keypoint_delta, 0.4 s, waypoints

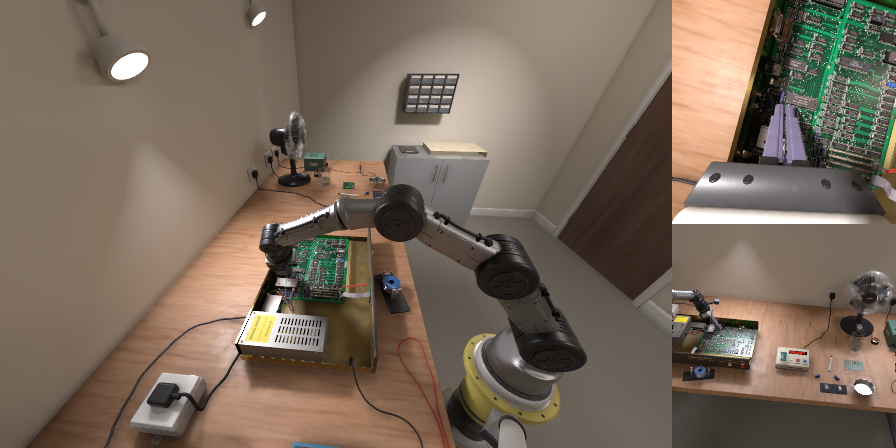R -154 530 515, -4 89 45, 100 0 9, 2. Camera 576, 0 56 83, 100 0 0

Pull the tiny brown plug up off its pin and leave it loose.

R500494501504499499495499499
